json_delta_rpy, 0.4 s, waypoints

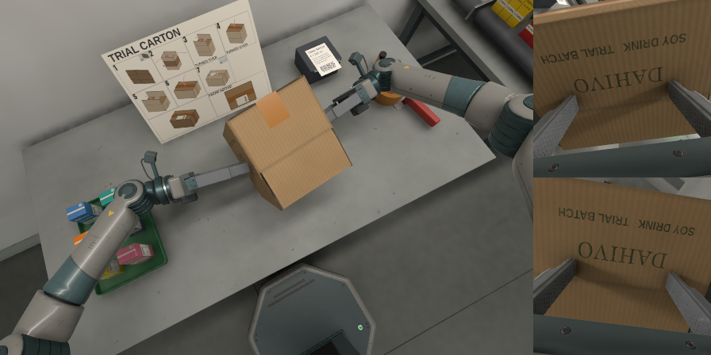R 598 -251 187, -13 99 -2, 40 4 -91, 128. L 583 -38 188, -16 -98 -11, -41 -4 91, 128. Base. Camera 349 -12 807, 28 -11 -95, -47 -88 -4

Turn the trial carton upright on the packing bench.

{"right": {"position": {"x": -0.7, "y": 13.5, "z": -0.3}, "rotation": {"roll": -1.4, "pitch": 19.4, "yaw": -4.6}}, "left": {"position": {"x": -1.5, "y": -0.6, "z": 0.4}, "rotation": {"roll": -2.1, "pitch": 19.7, "yaw": -0.2}}}
